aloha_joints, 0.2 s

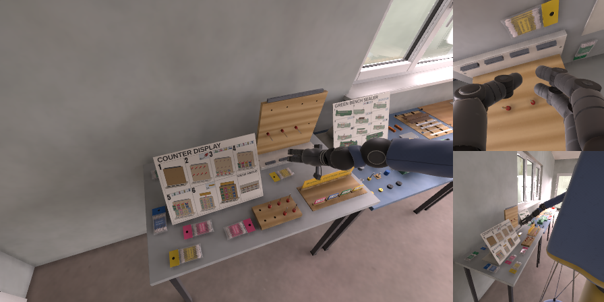R joints 86 74 -115 122 -16 -33 28, 746 -379 931, 71 19 -68, -2 97 24, 19, tips 0 -21 176, 15 20 178, -15 20 178. Torso joints 779. Base. Camera 135 -16 1598, 71 -5 -70, -8 -100 -1
[1.498, 1.296, -2.010, 2.133, -0.287, -0.571, 0.482, 0.12, 0.000, -0.021, 0.176, 0.015, 0.020, 0.178, -0.015, 0.020, 0.178, 0.779, 0.000, 0.000, 0.000]

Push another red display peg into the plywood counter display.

[1.620, 1.203, -2.018, 2.147, -0.677, -0.521, 0.819, 0.12, 0.000, -0.021, 0.176, 0.015, 0.020, 0.178, -0.015, 0.020, 0.178, 0.777, 0.000, 0.000, 0.001]
